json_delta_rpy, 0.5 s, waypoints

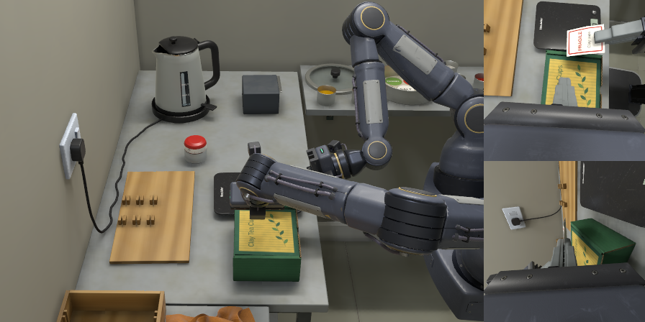R 510 -19 128, 93 21 -31, -30 -6 -95, 0. L 565 84 134, 5 -56 -82, -100 -9 0, 0. Base. Camera 498 1170 1046, 7 -81 -58, -100 -10 1

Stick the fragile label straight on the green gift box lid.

{"right": {"position": {"x": 3.2, "y": 96.3, "z": -13.9}, "rotation": {"roll": 1.2, "pitch": -1.9, "yaw": -2.4}}, "left": {"position": {"x": -0.1, "y": 0.7, "z": 0.0}}}
